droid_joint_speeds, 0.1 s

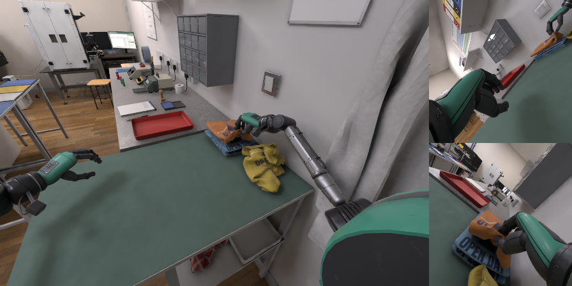R joints 24 40 6 80 61 -46 -26, 624 -456 997, 47 6 -88, 87 12 48, 0, tips 17 43 122, 21 59 126, 5 56 125, -12 51 122, -28 53 109. L joints 43 12 -8 57 90 -54 -77, 679 106 974, 43 -56 -71, -43 56 -71, 30, tips 15 -24 124, 21 -69 125, 4 -70 125, -12 -70 121, -27 -72 109. Torso joints 316. Base. Head -28 32. Camera 105 -42 1390, 72 -40 -57, -47 -88 3

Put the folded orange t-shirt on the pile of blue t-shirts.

[-0.07, 0.00, 0.03, 0.02, 0.09, 0.01, -0.09, 1.00, 0.000, 0.000, 0.000, 0.000, 0.000, 0.000, 0.000, 0.000, 0.000, 0.000, 0.000, 0.000, 0.000, 0.000, 0.000, 0.00, 0.00, 0.00, 0.00, 0.00, 0.00, 0.00, 0.69, 0.000, 0.000, 0.000, 0.000, 0.000, 0.000, 0.000, 0.000, 0.000, 0.000, 0.000, 0.000, 0.000, 0.000, 0.000, 0.000, 0.000, 0.000, 0.00, 0.00, 0.00]
